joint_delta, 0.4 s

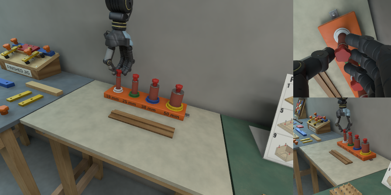R joints 18 37 1 101 -1 42 23, 706 -202 142, 1 -1 -100, 77 -64 1, 25, tips 0 -24 176, 30 13 176, 0 24 179, -30 15 176. Torso joints 570. Camera 49 -370 384, 87 2 -49, 9 -99 12

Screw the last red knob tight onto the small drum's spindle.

R422503396500601503868485t500506498i500501500m500492498r500500500
